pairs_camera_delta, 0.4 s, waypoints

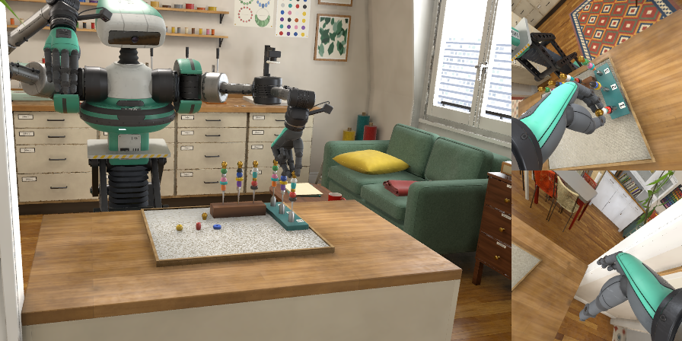R -443 -205 1264, -5 97 25, 30 25 -92, 96, tips 15 -12 123, 21 106 124, 4 106 125, -13 107 122, -28 104 102. L 113 5 1541, 12 99 -5, 47 -10 -87, 13, tips 16 -33 125, 24 -61 125, 6 -61 126, -10 -43 56, -22 -41 51. Base. Camera 563, 5 -97 -25

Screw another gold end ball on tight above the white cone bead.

R: position x=+0 y=+0 z=+0 rotation rx=-0.1 ry=+0.0 rz=-0.2 | L: position x=+0 y=+0 z=+0 rotation rx=+2.0 ry=-36.0 rz=-9.3 grip=+12 thumb thumb_x=+0 thumb_y=+6 thumb_z=-1 index index_x=+0 index_y=-6 index_z=+0 middle middle_x=+0 middle_y=-6 middle_z=+0 ring ring_x=+0 ring_y=+3 ring_z=+5 little little_x=+0 little_y=+2 little_z=+4 | base forward=+0 left=+0 turn_left=+0.0
